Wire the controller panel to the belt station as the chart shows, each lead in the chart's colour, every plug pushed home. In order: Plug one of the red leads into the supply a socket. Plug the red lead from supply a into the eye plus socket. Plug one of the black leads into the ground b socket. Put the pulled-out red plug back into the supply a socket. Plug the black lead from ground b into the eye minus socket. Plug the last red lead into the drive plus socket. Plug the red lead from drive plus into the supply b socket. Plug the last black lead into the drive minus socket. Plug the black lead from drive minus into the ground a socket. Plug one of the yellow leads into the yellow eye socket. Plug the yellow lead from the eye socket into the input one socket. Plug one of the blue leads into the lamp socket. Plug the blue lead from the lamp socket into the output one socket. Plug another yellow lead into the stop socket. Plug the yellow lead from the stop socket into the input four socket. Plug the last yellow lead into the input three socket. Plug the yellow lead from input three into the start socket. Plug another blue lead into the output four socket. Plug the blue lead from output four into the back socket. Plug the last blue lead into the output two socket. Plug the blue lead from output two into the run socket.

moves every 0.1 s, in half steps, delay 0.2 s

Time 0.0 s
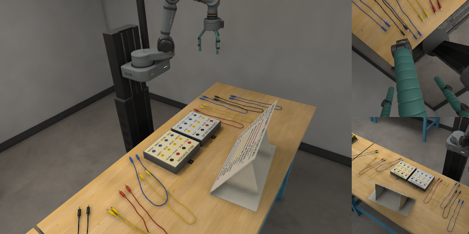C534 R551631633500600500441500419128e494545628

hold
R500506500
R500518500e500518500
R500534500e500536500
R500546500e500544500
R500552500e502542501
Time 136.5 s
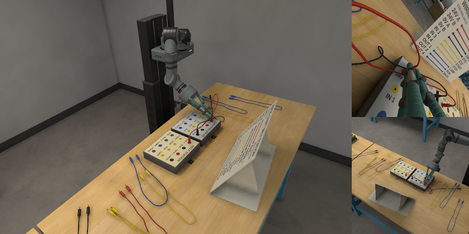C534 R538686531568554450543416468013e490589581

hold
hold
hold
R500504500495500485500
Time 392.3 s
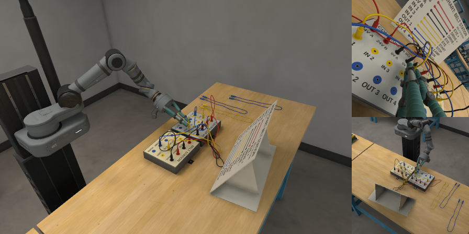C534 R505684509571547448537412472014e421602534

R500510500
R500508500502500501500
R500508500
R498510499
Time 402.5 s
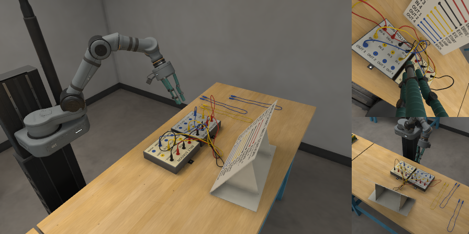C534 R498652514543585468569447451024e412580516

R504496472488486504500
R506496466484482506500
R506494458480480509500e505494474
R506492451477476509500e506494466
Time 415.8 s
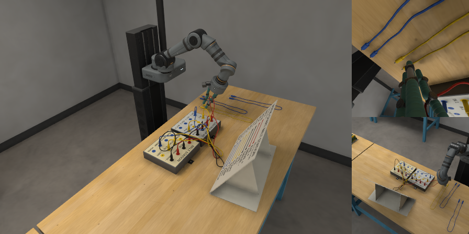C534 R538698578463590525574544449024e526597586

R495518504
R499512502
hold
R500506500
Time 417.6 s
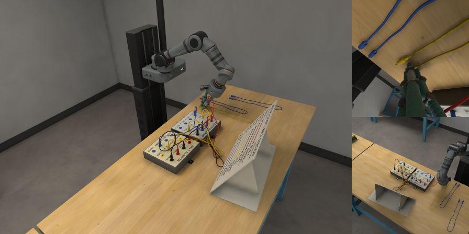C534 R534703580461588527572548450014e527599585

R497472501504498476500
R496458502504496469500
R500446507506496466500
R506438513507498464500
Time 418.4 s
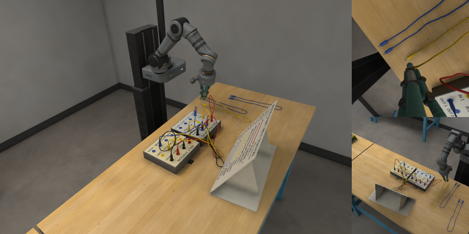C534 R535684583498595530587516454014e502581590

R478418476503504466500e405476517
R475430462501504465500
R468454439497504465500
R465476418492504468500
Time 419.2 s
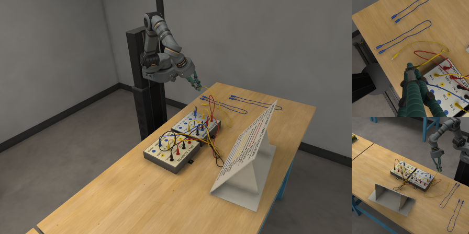C534 R524661562547585524581468451013e467572593

R466510406474506474500
R468518410473506475500
R469524413470504476500
R471528419469502478500e457542467
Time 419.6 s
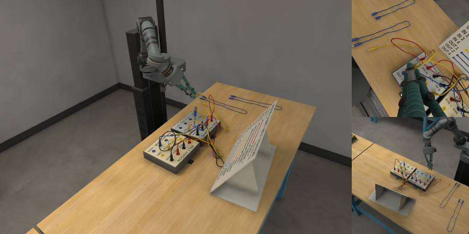C534 R515663539566575506569442457013e454578584

R475534429469500478500
R481538442469500478500
R490548460469500478500
R500558478470498480500e485548464
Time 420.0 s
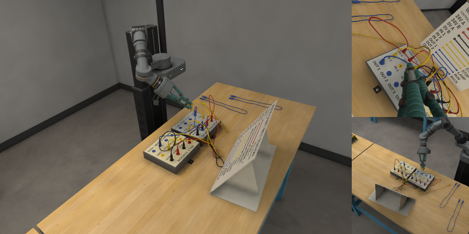C534 R509669525577564492559425470013e448585578

R508558488475498484500e498544458
R515552491482498488500
R517538492490498493500
R513520492
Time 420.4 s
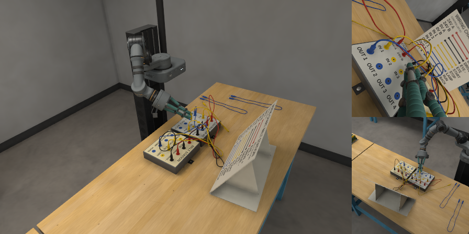C534 R510682519585549482548413488013e444599569

R508508495
hold
R502500501
hold
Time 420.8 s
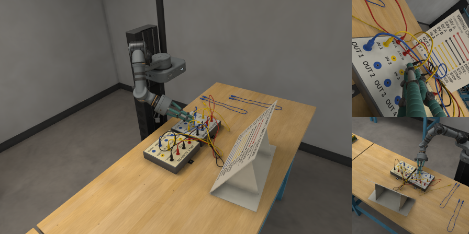C534 R512685518586548481547412490013e445602567

hold
hold
hold
R502504501499500504500
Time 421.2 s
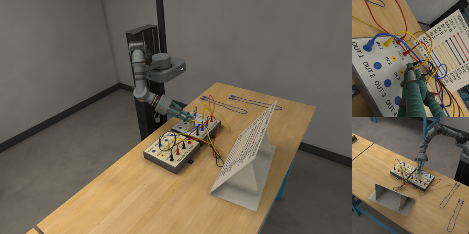C534 R512685518586548481547412490013e445602567

R502506501501500510500
R503508502499498509500
R502508501
R500510500500500500500
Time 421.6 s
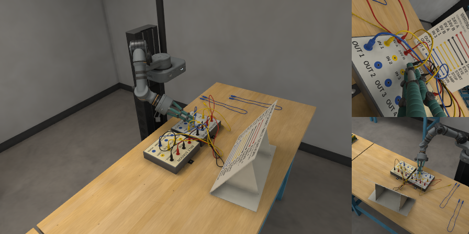C534 R512686518583552481551415490013e447600567

R498510499
R498510499
R500508500
R500506500
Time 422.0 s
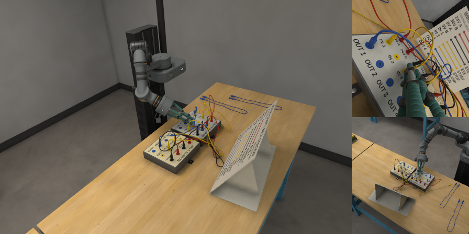C534 R512688518583552481551415490013e447602566

hold
hold
R500504500504500512500
R500504500507502526500
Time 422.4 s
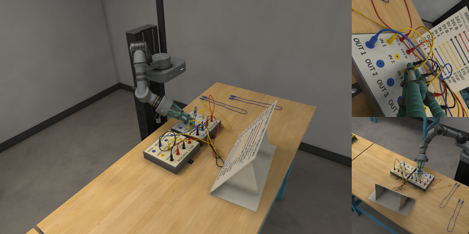C534 R512688518584552481551414491013e447602566

R500504500506502530500
R499502502506500530500
R497502501508500529500
R500502500506500528500
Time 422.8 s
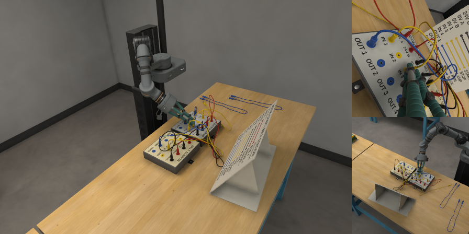C534 R512688518571568484567427486014e453594569

R500502500506500528500
R500504500505500525500
R500512500502500511500
R498520499499500497500
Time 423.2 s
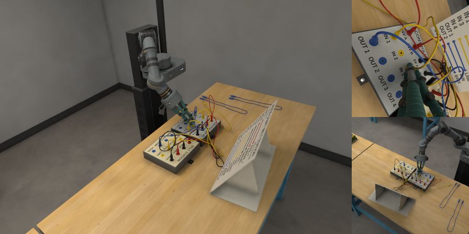C534 R512688518556582487580443483014e461589570

R496522499499500494500
R497522501
R500518500
R503514499501500506500
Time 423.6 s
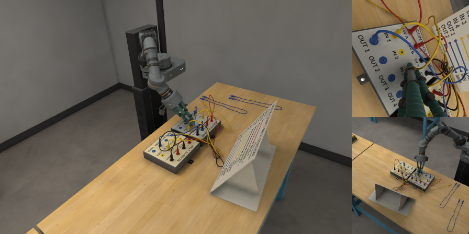C534 R512690518559580486578440484014e460590570

R500506500
R500500500
R500498500
R500496500
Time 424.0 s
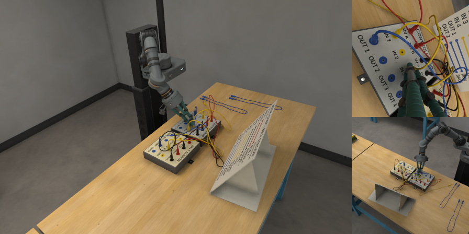C534 R512689518557581487580442484014e461589570

hold
hold
hold
hold
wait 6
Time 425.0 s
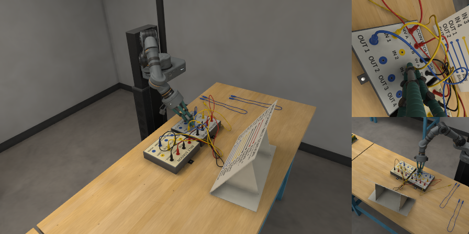C534 R512689518556582487580442484014e461589570

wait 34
R499496502500500500510
hold
hold
hold
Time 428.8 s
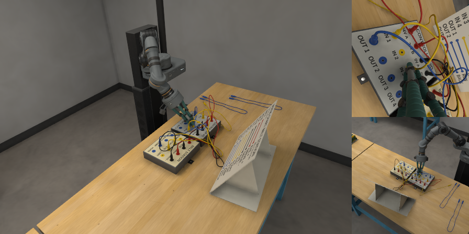C534 R512689518556582487580442484021e461589570

R498500499
R497492501
R493482503
R488468504
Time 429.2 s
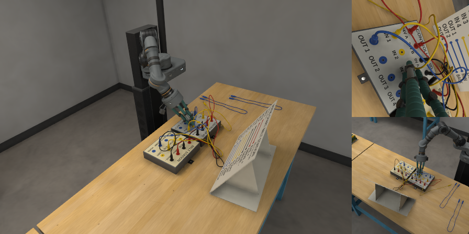C534 R512688518556582487580442483024e461588571

R484456506501502498500
R485446509504504501500
R488440514511506505500
R496434521519510508500
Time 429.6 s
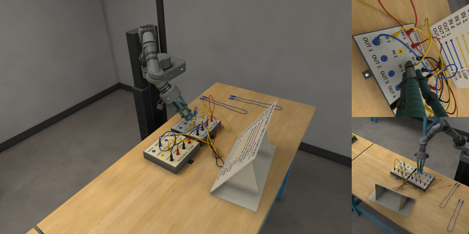C534 R509681519556581487579442482024e459585574

R503430528525514509500
R506432535528516511500
R509438542530516512500
R519456555531516511500
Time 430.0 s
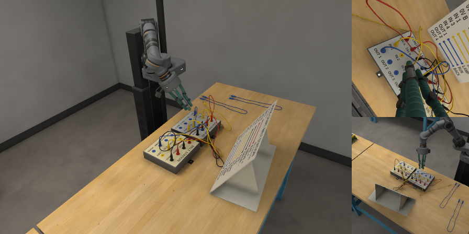C534 R509664526550587496580452465024e462576582

R531474570531516511500
R538488584530516512500
R543496592528516511500e525486531
R545500596526514512500e523486531
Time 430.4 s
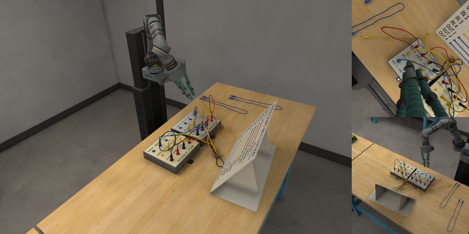C534 R513657538544590507578466448024e466574586

R543500595523514513500
R546498594520514513500
R546500594518514516500
R545506592516514520500
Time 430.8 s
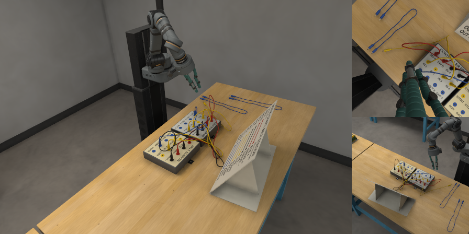C534 R524657561536591519573486433024e473569596

R546516583513514520500
R546538568511516524500
R545558551509516527500
R541572532508516529500
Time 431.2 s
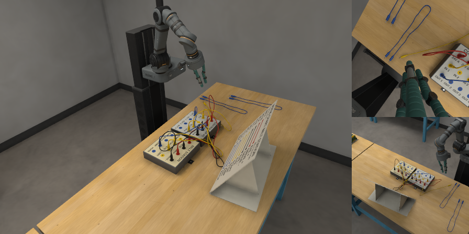C534 R533659577526594524566501425024e480567602

R533576515506516530500
R524578496504516531500
R518578483504516531500
R514574478505516529500
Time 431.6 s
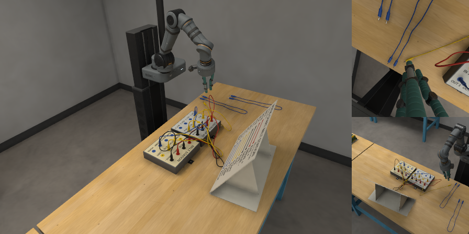C534 R541677582504596528552522417024e503574595

R510566478504516524500
R506550483502512518500
R503530488501508510500
R502512494499504504500
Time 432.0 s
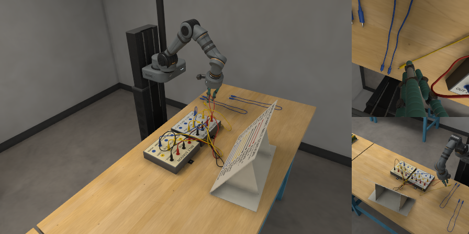C534 R544691579490594532538534414024e516584588

R501502498
hold
hold
R493506510502502501500
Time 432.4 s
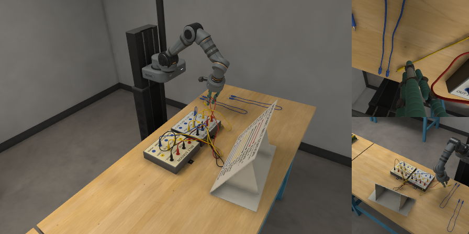C534 R544693578487594533535535413024e520588585

R489512524506502502500
R485516533509502504500
R484518540513504506500
R483520541514504504500
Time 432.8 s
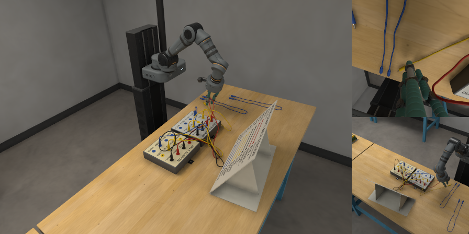C534 R542696582486592537533539414024e520588585

R482522538512504503500
R487522527
R494522513502502501500
R497518505
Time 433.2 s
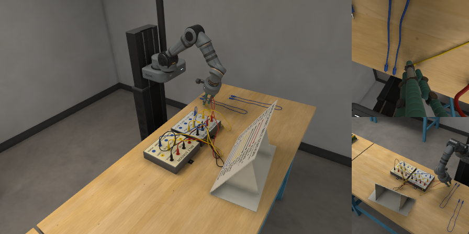C534 R539700590485588544530547417024e522591583

R499512502
hold
hold
R500506500502500501476
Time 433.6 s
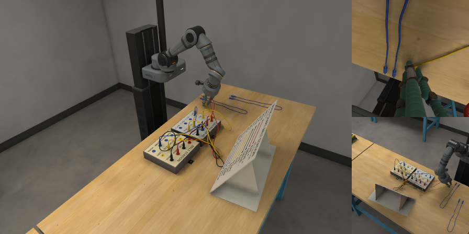C534 R538702591485588544529547417024e522592583

hold
R500506500500500500500
hold
hold
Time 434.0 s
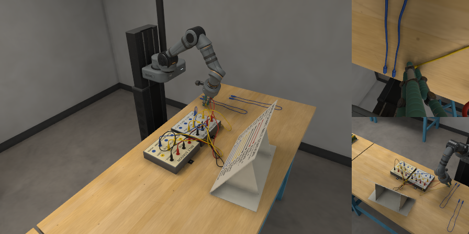C534 R538703590484588545529548417016e523592583

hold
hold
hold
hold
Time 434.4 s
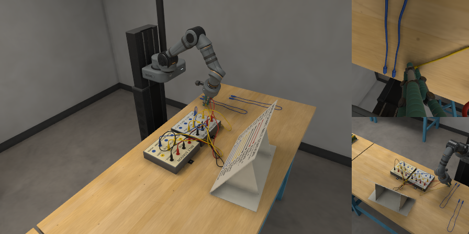C534 R538703591484588545529548417014e523592583

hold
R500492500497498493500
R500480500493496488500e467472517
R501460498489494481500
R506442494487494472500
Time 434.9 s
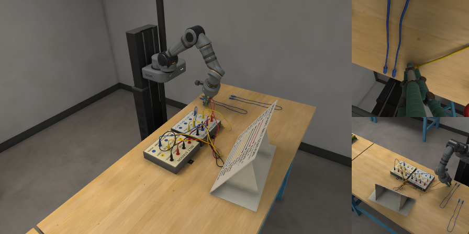C534 R539702590487589543531545417014e522591583

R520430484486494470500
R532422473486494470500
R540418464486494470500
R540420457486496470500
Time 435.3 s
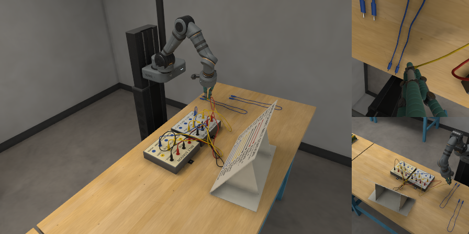C534 R542686587506595531544526414016e505577593

R533426443485498471500
R525434428486498474500
R519438419486498474500
R514444413486498474500
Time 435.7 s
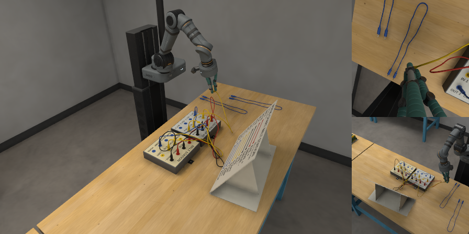C534 R550670575526594521550505413014e495572597

R501452410485500476500
R487464410483502479500
R468478410480502480500
R451490411480502482500
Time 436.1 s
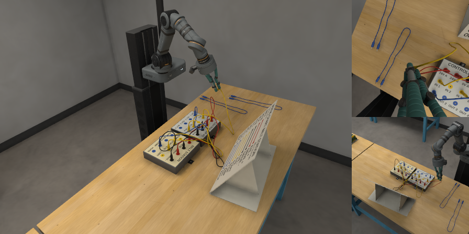C534 R550659556542590510549487414014e488572594

R442498410479502484500e444506476
R440500409478502486500e444510473
R439500410478502486500
R438500412477502487500
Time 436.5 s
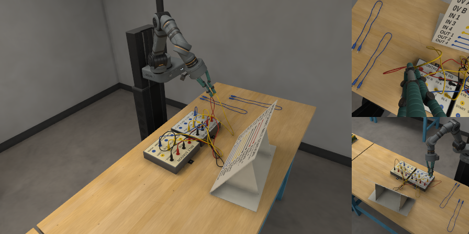C534 R540658539552586498546470417013e479572590

R438502416474500488500
R434506419472500491500
R424514429469500492500
R417522441469500492500
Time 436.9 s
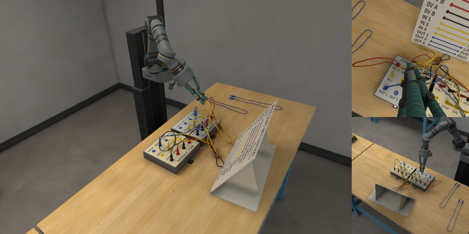C534 R526658520559579483543452424013e468575584

R411526447468500494500
R411530449468498494500
R413532450466496494500
R418534454464494493500
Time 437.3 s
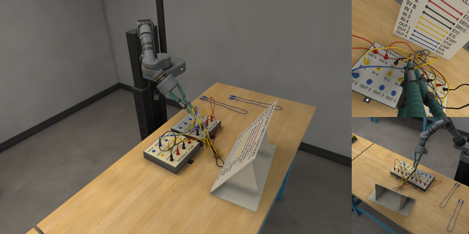C534 R505664505564568465540431439013e453580579

R437548464464492493500e440556471
R464560474466492494500e455566471
R490564482470494495500e477566466
R510560488477496495500e499554461
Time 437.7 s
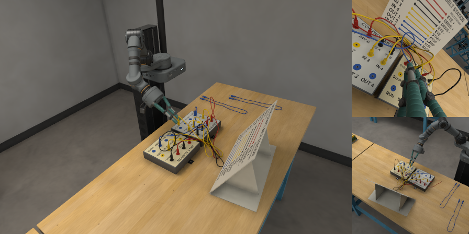C534 R491675497569554452539416461013e440592573

R518544490487498498500
R517524492
R509508497
hold
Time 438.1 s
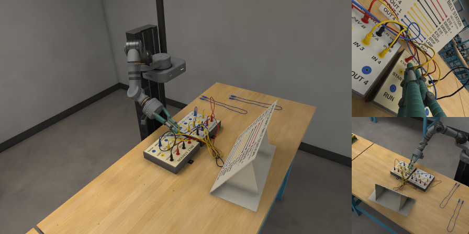C534 R493684494571547448538412472013e441601566

hold
R504506501503500502500
R506510502504500505500
R504510501504500505500
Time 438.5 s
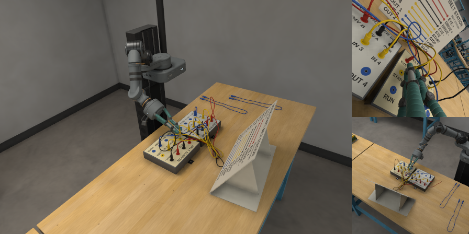C534 R494685494570549448539413471013e441601566

R502508501
R498508499
R498508499
R500510500
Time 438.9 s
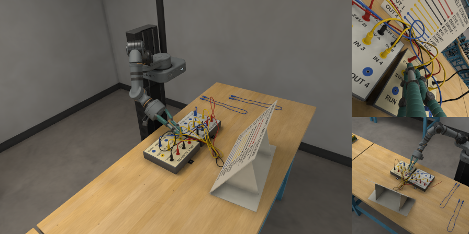C534 R494687494569551449541414469013e442601566

R500510500
hold
R503508499
hold
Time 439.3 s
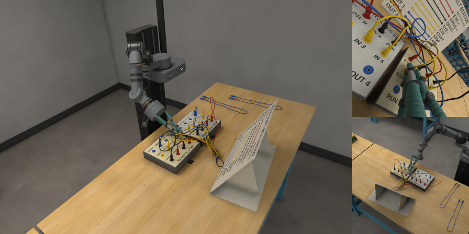C534 R494688494569551449540414470013e442602565

hold
R504506501510498514500
R504506501519498526500
R503504502524500532500
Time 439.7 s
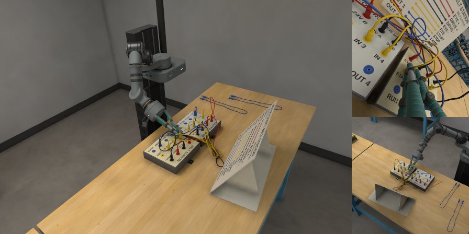C534 R494688494568554451543416468013e443601565

R501502503524502532500
R502502501522500529500
R500506500519500526500
R500512500
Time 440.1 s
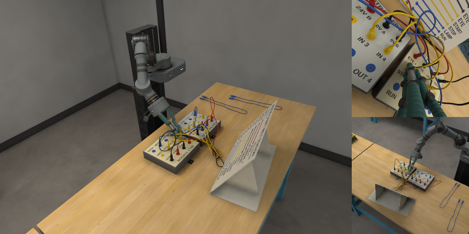C534 R494688494554574461560433456014e451594566

R500520500500502500500
R497524501
R499526502
hold
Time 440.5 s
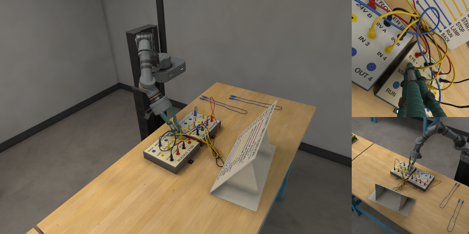C534 R494689494550579463563438453014e455592565

R502516501
R502508501
R500502500
R500498500
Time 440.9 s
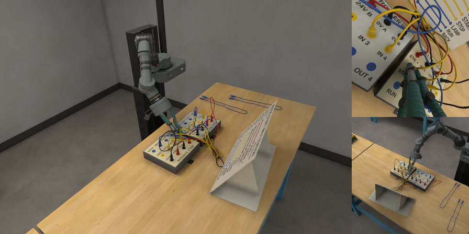C534 R494690494549579464564439453014e455593565

hold
hold
hold
hold
hold
